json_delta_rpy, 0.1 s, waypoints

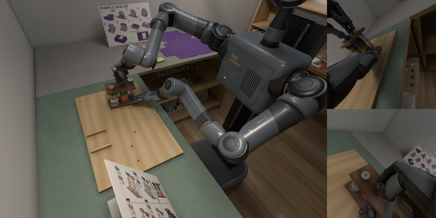R 566 -317 139, 0 0 -100, 25 -97 0, 15, tips 16 29 123, 25 61 124, 6 60 125, -14 43 56. L 447 -220 5, 4 -4 -100, -69 72 -6, 28, tips 58 -103 74, 33 -143 96, 6 -153 101, -22 -144 97. Base. Camera 707 388 660, -34 -62 -71, -90 44 5

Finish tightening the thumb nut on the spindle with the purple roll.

{"right": {"position": {"x": 1.3, "y": 0.4, "z": -1.4}, "rotation": {"roll": 0.0, "pitch": -0.2, "yaw": -25.9}, "grip": 0.01, "thumb": {"thumb_x": 5.9, "thumb_y": 31.1, "thumb_z": -12.1}, "index": {"index_x": -1.0, "index_y": -15.5, "index_z": -5.8}, "middle": {"middle_x": 0.0, "middle_y": -16.2, "middle_z": -7.8}, "ring": {"ring_x": 0.1, "ring_y": 0.2, "ring_z": 0.1}}, "left": {"position": {"x": -1.0, "y": 3.4, "z": -10.3}, "rotation": {"roll": 2.4, "pitch": 2.4, "yaw": 0.3}, "grip": 0.14, "thumb": {"thumb_x": 0.6, "thumb_y": 0.4, "thumb_z": 0.2}, "index": {"index_x": -0.2, "index_y": -0.6, "index_z": -0.4}, "middle": {"middle_x": -2.0, "middle_y": 19.2, "middle_z": 16.1}, "ring": {"ring_x": -0.2, "ring_y": 0.2, "ring_z": 0.0}}}
